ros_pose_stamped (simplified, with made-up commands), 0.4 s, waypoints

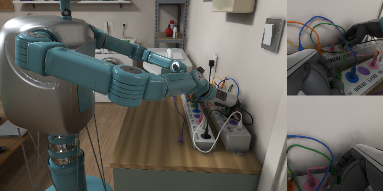R 724 -47 76, 32 61 -73, 90 -44 2, 1, tips 18 34 107, 19 56 109, 6 45 63. L 616 49 45, -16 -70 -69, -97 23 -2, 1, tips 18 -34 107, 19 -56 108, 6 -45 63. Base. Camera 445 -842 436, -7 93 -37, 100 7 0
right_pose: {position: {x: 0.7241, y: -0.0465, z: 0.0759}, orientation: {x: -0.785, y: -0.496, z: -0.320, w: 0.187}}
right_gripper: {position: 0.0013}
right_thumb: {thumb_x: 0.0176, thumb_y: 0.0345, thumb_z: 0.1070}
right_index: {index_x: 0.0189, index_y: 0.0565, index_z: 0.1090}
right_middle: {middle_x: 0.0063, middle_y: 0.0451, middle_z: 0.0631}
left_pose: {position: {x: 0.6160, y: 0.0492, z: 0.0452}, orientation: {x: 0.566, y: -0.725, z: 0.249, w: 0.302}}
left_gripper: {position: 0.0008}
left_thumb: {thumb_x: 0.0183, thumb_y: -0.0345, thumb_z: 0.1068}
left_index: {index_x: 0.0188, index_y: -0.0560, index_z: 0.1079}
left_middle: {middle_x: 0.0063, middle_y: -0.0446, middle_z: 0.0632}
base: {forward: 0.0000, left: 0.0000, turn_left: 0.000}

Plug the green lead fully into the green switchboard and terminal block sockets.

right_pose: {position: {x: 0.7228, y: -0.0489, z: 0.0616}, orientation: {x: -0.786, y: -0.493, z: -0.321, w: 0.193}}
right_gripper: {position: 0.0003}
right_thumb: {thumb_x: 0.0206, thumb_y: 0.0603, thumb_z: 0.0890}
right_index: {index_x: 0.0238, index_y: 0.0325, index_z: 0.0906}
right_middle: {middle_x: 0.0063, middle_y: 0.0451, middle_z: 0.0630}
left_pose: {position: {x: 0.6158, y: 0.0516, z: 0.0329}, orientation: {x: 0.567, y: -0.722, z: 0.252, w: 0.306}}
left_gripper: {position: 0.0001}
left_thumb: {thumb_x: 0.0207, thumb_y: -0.0590, thumb_z: 0.0902}
left_index: {index_x: 0.0234, index_y: -0.0340, index_z: 0.0910}
left_middle: {middle_x: 0.0062, middle_y: -0.0447, middle_z: 0.0637}
base: {forward: -0.0008, left: -0.0008, turn_left: -0.001}
